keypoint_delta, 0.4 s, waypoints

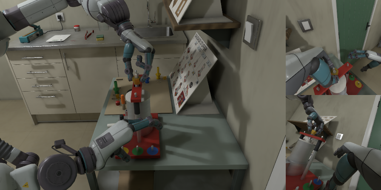R -33 445 481, 55 67 49, 64 -72 26, 119, tips 21 -14 152, 30 130 154, 6 130 154. L -37 320 676, -14 92 -36, -93 0 36, 12, tips 24 -35 153, 24 -80 155, 9 -56 79. Base. Camera 1419, -3 51 86, 100 6 0

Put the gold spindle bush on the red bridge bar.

R500500500499500500500501500t500500500i500500500m500500500 L501513499510500497487500505t500483495i502516495m500500500 B501500500
